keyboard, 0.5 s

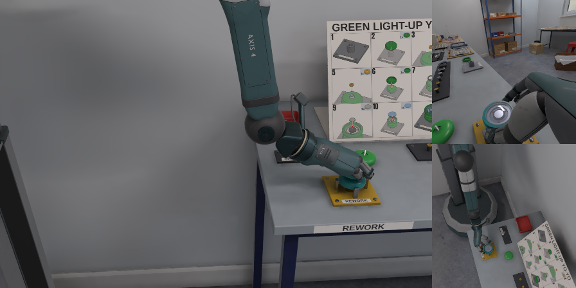R 276 566 790, 50 70 51, 72 -1 -69, 33, tips 16 13 124, 15 79 125, 6 44 66. Camera 627, -1 53 85, 100 2 0

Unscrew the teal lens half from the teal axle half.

> d3 r1 w2 k41 q41 j16 x15 thumb -3 0 0 middle 0 1 -2
